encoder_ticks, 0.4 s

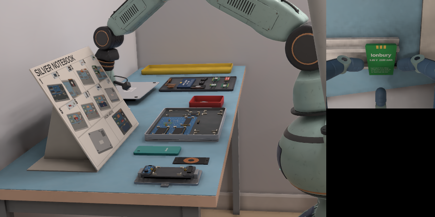R joints 7 43 73 3 40 -64, 646 -82 30, 25 -2 -97, 56 82 13, 55, tips 0 -35 137, 31 18 137, -30 18 137. Torso joints 209. Base. Camera -124 1361 435, 34 -91 -24, -94 -34 -5
2130,2540,2874,2083,2498,1323,55,0,-35,137,31,18,137,-30,18,137,209,0,0,2048

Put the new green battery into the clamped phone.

2129,2549,2871,2083,2490,1323,31,0,-23,133,20,11,133,-20,12,133,209,0,0,2048
